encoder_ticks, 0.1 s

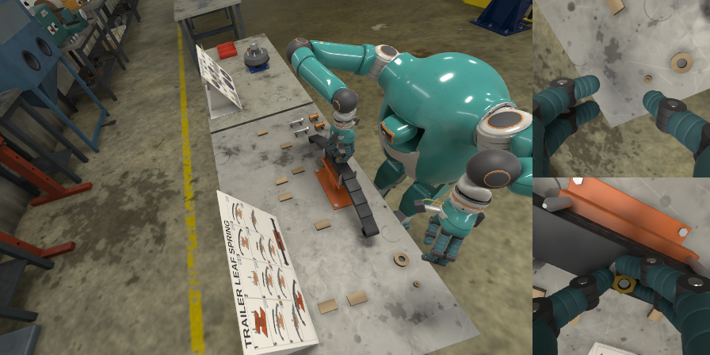R joints 119 51 -82 122 -75 81 165, 355 -45 182, 1 0 -100, -34 94 0, 7, tips 0 -15 144, 12 4 145, -12 16 147. L joints 90 111 -54 132 -81 86 -86, 387 372 254, 28 13 -95, -64 -71 -28, 35, tips 0 27 146, 12 -25 147, -12 -25 147. Torso joints 442. Base. Camera 748 468 864, -13 -63 -77, -91 38 -17
3405,2632,1118,3437,1195,2968,3927,7,0,-15,144,12,4,145,-12,16,147,3075,3309,1438,3544,1122,3028,1069,35,0,27,146,12,-25,147,-12,-25,147,442,0,0,2048

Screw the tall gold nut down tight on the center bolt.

3405,2631,1118,3436,1194,2968,3926,20,0,-21,144,12,18,146,-12,21,146,3075,3309,1438,3544,1122,3028,1069,35,0,26,146,12,-25,147,-12,-25,146,442,0,0,2048
